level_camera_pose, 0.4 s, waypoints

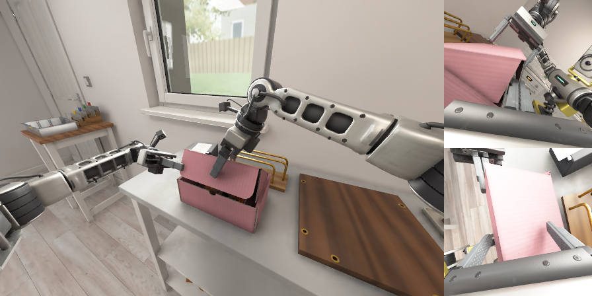R 9 224 364, -40 90 15, 46 6 89, 110. L -121 243 373, 89 0 -46, -39 -52 -76, 2. Base. Head 21 26. Camera 1237, 0 44 90, 100 0 0
R502556341460590515546506589110 L470561343589500454461448424002 B500500500 E500500

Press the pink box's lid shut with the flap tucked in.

R501559341460590515546506589110 L469560343589500454460449424017
